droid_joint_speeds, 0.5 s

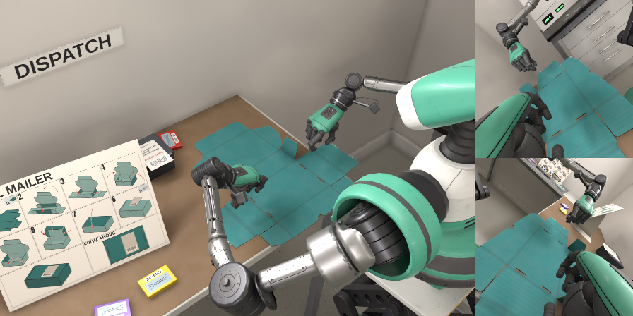R joints 52 53 -59 91 108 -65 -69, 460 -157 73, 1 14 -99, 0 99 14, 26, tips 17 18 106, 16 75 108, 6 43 74, -10 40 66, -22 39 60. L joints 40 49 -43 96 97 -71 -64, 445 143 75, 1 -14 -99, 1 99 -14, 26, tips 16 -18 107, 16 -75 108, 6 -44 74, -10 -41 66, -21 -39 60. Torso joints 326. Base. Camera -246 799 1137, 54 -48 -69, -65 -76 1

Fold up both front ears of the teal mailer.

[-0.50, 0.43, -0.03, 0.53, 0.00, 0.44, -0.12, 0.73, 0.000, 0.000, 0.000, 0.000, 0.000, 0.000, 0.000, 0.000, 0.000, 0.000, 0.000, 0.000, 0.000, 0.000, 0.000, -0.62, 0.45, 0.03, 0.52, 0.02, 0.49, -0.13, 0.72, 0.000, 0.000, 0.000, 0.000, 0.000, 0.000, 0.000, 0.000, 0.000, 0.000, 0.000, 0.000, 0.000, 0.000, 0.000, 0.000, 0.000, 0.000, 0.000]
